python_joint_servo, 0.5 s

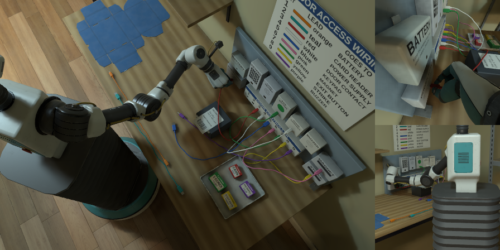R joints 37 21 52 -31 -87 137, 522 -571 59, 42 -39 -82, -72 -70 -4, 0, tips 15 37 123, 16 58 125, 7 45 63, -10 43 56, -22 42 51. Torso joints 387. Base. Camera -153 -658 1216, 32 16 -93, 33 -94 -5
arm.servo_j([0.652, 0.358, 0.912, -0.539, -1.514, 2.392])
arm.gripper.move(0.000)
arm.move_thumb(0.015, 0.037, 0.123)
arm.move_index(0.016, 0.058, 0.125)
arm.move_middle(0.007, 0.045, 0.063)
arm.move_ring(-0.010, 0.043, 0.056)
arm.move_little(-0.022, 0.042, 0.051)
torso.move(0.387)
base.move(0.000, 0.000, 0.000)

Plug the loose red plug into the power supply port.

arm.servo_j([0.719, 0.354, 0.810, -0.530, -1.485, 2.430])
arm.move_thumb(0.019, 0.067, 0.109)
arm.move_index(0.023, 0.024, 0.107)
arm.move_ring(-0.010, 0.044, 0.055)
arm.move_little(-0.021, 0.042, 0.051)
base.move(0.000, 0.000, -0.001)
